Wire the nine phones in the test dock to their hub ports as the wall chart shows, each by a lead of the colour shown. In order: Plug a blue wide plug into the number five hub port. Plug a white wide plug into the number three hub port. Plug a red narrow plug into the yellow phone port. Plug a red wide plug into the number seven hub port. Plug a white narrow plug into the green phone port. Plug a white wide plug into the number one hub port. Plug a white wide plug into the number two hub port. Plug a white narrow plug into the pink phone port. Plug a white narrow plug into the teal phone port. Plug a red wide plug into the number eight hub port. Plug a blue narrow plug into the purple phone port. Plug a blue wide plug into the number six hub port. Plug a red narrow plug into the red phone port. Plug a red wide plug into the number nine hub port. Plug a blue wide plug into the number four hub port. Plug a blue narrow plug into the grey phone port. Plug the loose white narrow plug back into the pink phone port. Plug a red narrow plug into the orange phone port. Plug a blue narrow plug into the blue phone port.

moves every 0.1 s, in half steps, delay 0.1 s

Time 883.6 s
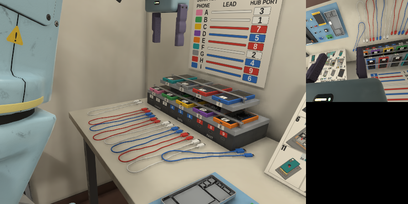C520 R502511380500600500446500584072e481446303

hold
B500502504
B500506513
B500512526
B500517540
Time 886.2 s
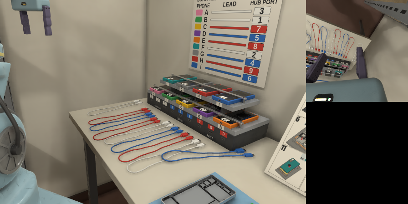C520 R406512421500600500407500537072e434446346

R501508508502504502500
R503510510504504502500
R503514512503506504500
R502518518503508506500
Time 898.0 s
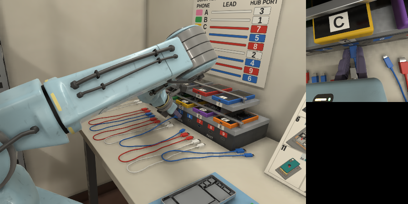C520 R529591456562567540554500416017e519516368

hold
R496498498
R487484490
R476472485
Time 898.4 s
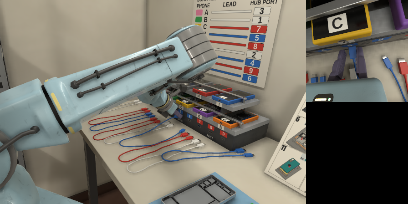C520 R529591456562567540554500416025e519515368

R458470483
R439478487e483470508
R420490494e473480527
R413504502e467488538
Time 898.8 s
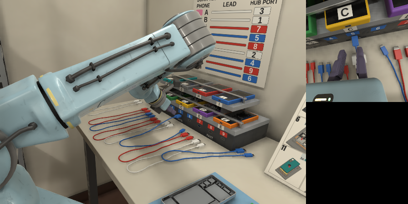C520 R521585452562567540554500416025e516508368

R429506506e470492535
R451504504e477494525
R478502501e491498511
Re500502502
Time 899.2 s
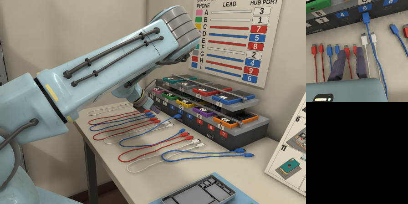C520 R506586453563567540554500416025e510506375

hold
R500500500
R502502500500498500496
R518512502
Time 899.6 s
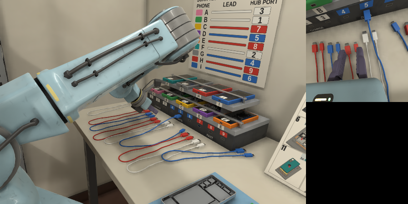C520 R505586453563567540554500416025e510507376

R534522504
R539530507
R537530507
R532526502
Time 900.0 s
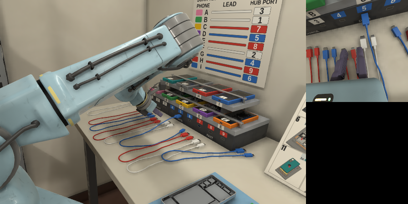C520 R510590454562567541555500416021e513511375

R527518495
R520508486500500500500
R516502482e514502482
R508502487
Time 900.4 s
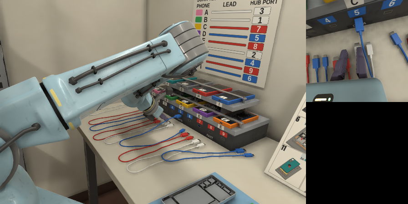C520 R516594453562567540555500416021e515514373

R503506494
R500512500
R500514500
R500514500
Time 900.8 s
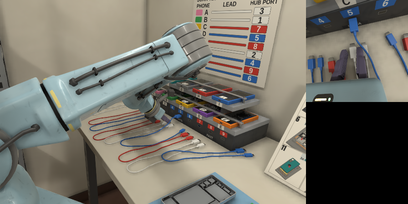C520 R518595451562567541555500416021e517515371

R498514500
R498516500
hold
R500516498
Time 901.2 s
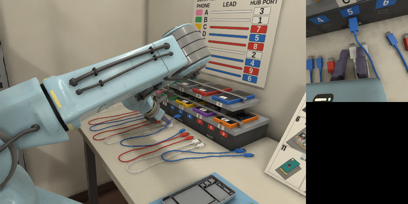C520 R518596452563566541555500416021e517515372

hold
hold
hold
R498506502
